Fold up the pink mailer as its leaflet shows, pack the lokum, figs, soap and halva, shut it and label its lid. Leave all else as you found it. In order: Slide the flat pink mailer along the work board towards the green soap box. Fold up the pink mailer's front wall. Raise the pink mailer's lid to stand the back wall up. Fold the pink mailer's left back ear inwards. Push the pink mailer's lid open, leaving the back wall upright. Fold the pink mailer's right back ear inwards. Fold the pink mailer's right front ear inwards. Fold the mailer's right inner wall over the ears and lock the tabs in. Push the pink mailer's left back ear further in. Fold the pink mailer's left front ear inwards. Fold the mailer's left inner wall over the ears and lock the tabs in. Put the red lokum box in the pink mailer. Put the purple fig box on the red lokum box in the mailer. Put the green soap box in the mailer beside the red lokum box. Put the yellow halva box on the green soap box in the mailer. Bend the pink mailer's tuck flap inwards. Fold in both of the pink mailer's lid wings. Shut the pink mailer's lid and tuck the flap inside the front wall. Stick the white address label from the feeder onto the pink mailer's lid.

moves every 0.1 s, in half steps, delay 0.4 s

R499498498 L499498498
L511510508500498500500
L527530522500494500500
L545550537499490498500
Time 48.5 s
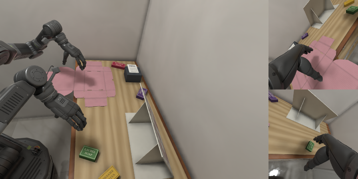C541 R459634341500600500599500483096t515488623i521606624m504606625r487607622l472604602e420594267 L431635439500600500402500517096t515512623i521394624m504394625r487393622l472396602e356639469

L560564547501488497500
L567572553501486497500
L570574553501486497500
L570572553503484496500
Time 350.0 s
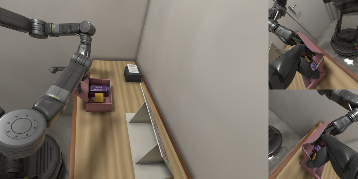C541 R453632391506600503467499594055t515507624i523576625m507577625r490541564l478540558e448589291 L445633436506600499499502600055t515494623i524423625m506424625r490459564l478460558e371602468

R495480453530566518500 L478480544465434507500t500497500
R505502454524564528500 L488502545467436518500
R510518456522564536500 L494518544468436524500
R513524457521564539500 L494522544469438526500
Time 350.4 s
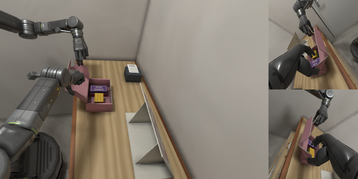C541 R450626380512596525517473595046t515515624i523576625m506577625r490540566l479540559e438592269 L439626445520596480452527583046t515485624i524423625m506424625r490459566l479461559e350608475

R511524458520564537500 L493522542469438526500
R509524457522564536500 L491524543469436526500
R506524460523564531500 L492524536468436522500
R504530469524566523500 L490528528469434514500
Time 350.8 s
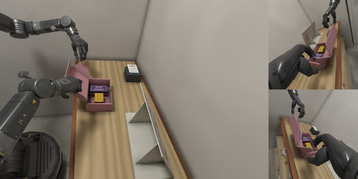C541 R452629371503593538563469571045t515517624i523576625m506577625r490540566l479540560e427598258 L438629454516593466417531546045t515483624i524423625m506424625r490459566l479461560e338611476

R495534487524568510500e426590524 L491534512473432501500
R489540501525570496500e406616553 L489540497477430487500
R485540510525570487500e385626578 L491540482481432478500
R483542514523570483500e374616595 L491538475486434474500
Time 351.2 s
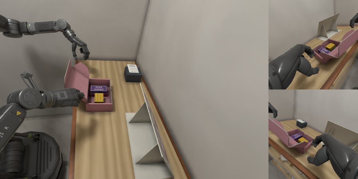C541 R453634365504587550590475536045t515517624i523576625m506577625r490540566l479540560e415607254 L436634460520587455403524503045t515483624i524423625m506424625r490459566l479461560e328612476

R485536515518560483500 L493532479489442476500
R488530516515548485500 L496528484492452481500
R495518512509530491500 L500518491494470489500
R499508507 L502510495498486496500
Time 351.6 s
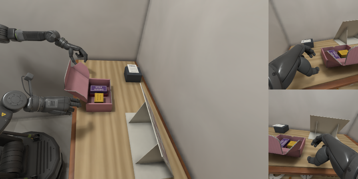C541 R451642366540574554592467479045t515517624i523576625m506577625r490540566l479540560e394630268 L435642458555574462421534449045t515483624i524423625m506424625r490459566l479461560e313624461

hold
R501500502500500500500
hold
hold
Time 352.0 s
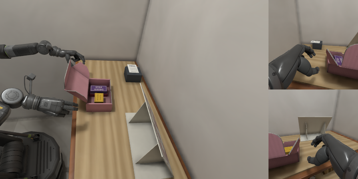C541 R450645368553569550584463461045t515517624i523576625m506577625r490540566l479540560e381638280 L435645457567569471434537435045t515483624i524423625m506424625r490459566l479461560e312636439

hold
hold
R504500500 L504500500
R506500499
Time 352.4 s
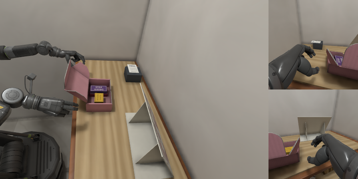C541 R450645368553569550584463461045t515517624i523576625m506577625r490540566l479540560e381638280 L435645457567569471434537435045t515483624i524423625m506424625r490459566l479461560e312637438

L504500498
hold
R502500499
hold
R500500504 L503500496500498500500
R498500522503508501500 L507500478497492499500
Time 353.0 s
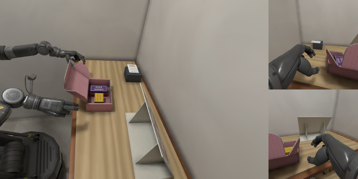C541 R451645368553569550584463461045t515517624i523576625m506577625r490540566l479540560e382638280 L435645456566569471434537435045t515483624i524423625m506424625r490459566l479461560e312637438

R495498541505514502500 L509498459493486499500
R496492556509518504500e487524589 L515494444491482500500e528526408
R503484560508518507500e503518594 L523484442490482503500e534518427
R521470552504512512500e541508580 L538470457493488508500e550510475
R541462542500502516500e581494558 L554458473494496514500e571502530
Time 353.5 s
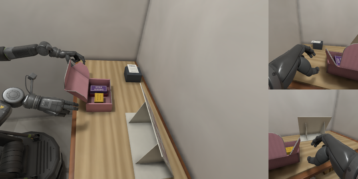C541 R450645371555568549583464457045t515517624i523576625m506577625r490540566l479540560e380640287 L436645453568568473436536432045t515483624i524423625m506424625r490459566l479461560e314640429

R559462534493490520500e602484538 L567460489498508522500e587490578
R568468529488480525500e613472523 L575468496501520527500e601478595
R573480526486470533500e613462512 L578480501501530536500
R577488525485464540500i501500500e605456514 L581488502500536543500
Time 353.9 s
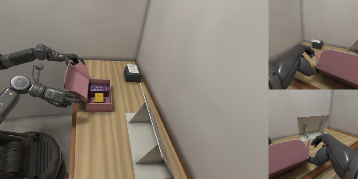C541 R453640383554570546581472448045t514517624i523576625m506577625r490540566l479540560e387642303 L443640443567570475442528424045t514483624i524423625m506424625r490459566l479461560e324642423

R577502520488470545500e584458525 L581500507497532545500t502499500
R576514518491480546500t501500500e568460538 L579512507493522547500
R569526515492492548500e565456540 L574524510491508546500
R563530512492502545500t502501501e566448535 L564528509491498543500i500501500e605430509
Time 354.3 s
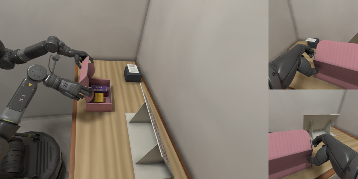C541 R467636389528584546593487466045t514517624i523577625m506577625r490540566l479540560e410635307 L458636442542584466424512436045t514484624i524423625m506424625r490459566l479461560e348635442

R543526504492516532500e553454526 L543524509497484533500e569444510
R521518498492524518500e535468520 L523516508504474520500t502498501e537464510
R504508495494518506500t502504500e516484512 L505508504507480508500e514486504
L498500501503492501500
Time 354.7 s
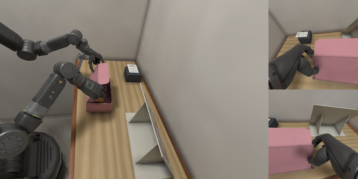C541 R480641391499590543596514474046t514516624i524577625m506577625r490540566l479540560e424626314 L470641444513590458419486444046t515484624i524423625m506424625r490459566l479461560e373621447

R499498498 Lt501497500
Rt501503499
Lt500498499
hold
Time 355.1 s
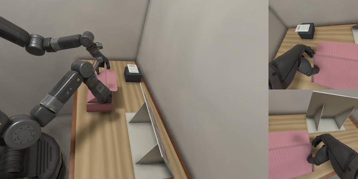C541 R484644391493592539590523462046t515516625i524577625m506577625r490540566l479540560e429621316 L474644446506592461429477434045t516484625i523424625m506424625r490459566l479461560e377616448

hold
L497498499
R498496496 Lt499498500
L497498499
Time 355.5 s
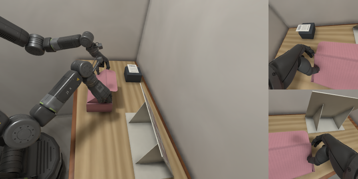C541 R484644391493592539590523462045t516517624i524577625m506577625r490540566l479540560e429621316 L475644445507592461429477434044t516483624i523424625m506424625r490459566l479461560e377616448

Rt500502500 Lt499499500
hold
Rt499501500 Li500499500m500499501
L488488507499504498500t499506500i500494500m500494501
L471474518498510496500t499514499i500488500m500488500
L459460522509520484500t500518500i500484500m500484500
L456452515525528466500t500519500i500483500m500483500
